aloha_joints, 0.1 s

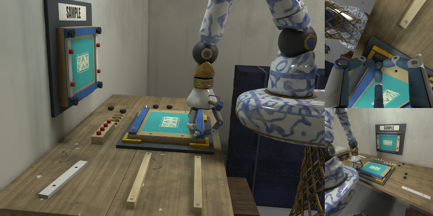R joints -30 31 -8 137 16 13 7, 345 121 46, 0 0 -100, 100 1 0, 23, tips 0 -19 132, 17 9 133, -17 9 133. Torso joints 574. Base. Camera 362 1056 384, 10 -96 -27, -99 -12 3
[-0.527, 0.537, -0.133, 2.387, 0.288, 0.229, 0.119, 0.16, 0.000, -0.019, 0.132, 0.017, 0.009, 0.133, -0.017, 0.009, 0.133, 0.574, 0.000, 0.000, 0.000]

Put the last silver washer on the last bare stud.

[-0.536, 0.519, -0.143, 2.390, 0.282, 0.244, 0.123, 0.17, 0.000, -0.019, 0.132, 0.018, 0.010, 0.133, -0.018, 0.009, 0.133, 0.574, 0.000, 0.000, 0.000]
